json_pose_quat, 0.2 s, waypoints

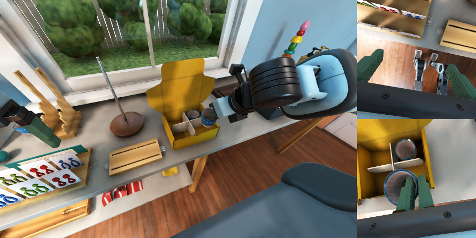R 462 -251 140, 56 2 -83, 4 -100 1, 8. L 442 228 215, 0 0 -100, 0 -100 0, 110. Base. Head -20 46. Camera 222 -28 424, 66 -24 -72, -34 -94 0
{"right": {"position": [0.462, -0.251, 0.140], "rotation": [0.002, -0.956, -0.020, -0.294], "gripper": 0.008}, "left": {"position": [0.442, 0.228, 0.215], "rotation": [0.000, 1.000, 0.000, 0.000], "gripper": 0.110}, "base": [0.000, 0.000, 0.000], "head": [-0.351, 0.799]}

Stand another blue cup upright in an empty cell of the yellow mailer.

{"right": {"position": [0.489, -0.250, 0.122], "rotation": [0.001, -0.956, -0.016, -0.293], "gripper": 0.000}, "head": [-0.349, 0.799]}
